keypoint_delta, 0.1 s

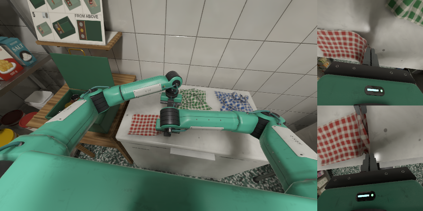R 46 579 282, 3 97 24, 99 0 -14, 2. L 63 576 403, -4 97 -23, 99 0 -16, 2. Base. Head 9 52. Camera 653, 0 79 62, 100 0 0

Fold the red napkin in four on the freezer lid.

R481473503496499501505499499 L481473504504500497495500499 B500500500
